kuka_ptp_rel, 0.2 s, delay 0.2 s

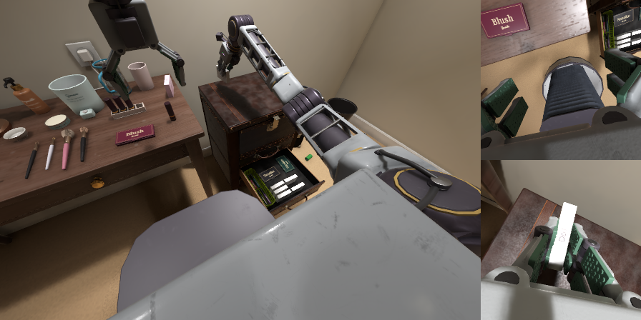R joints 70 26 -31 50 44 -75 -6, 873 -366 797, 58 10 -81, 18 -98 0, 18. L joints 122 17 -95 86 120 -97 69, 506 -34 957, 0 0 -100, 0 -100 0, 112. Torso joints 73. Camera 92 -37 1150, 54 -29 -79, -48 -88 0

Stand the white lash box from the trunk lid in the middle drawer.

R: PTP_REL {A1 -2.39, A2 2.07, A3 0.88, A4 4.79, A5 1.10, A6 -1.62, A7 0.26}
R: GRIP(10.1)
L: PTP_REL {A1 0.03, A2 -0.07, A3 0.02, A4 -0.01, A5 0.01, A6 -0.01, A7 0.06}
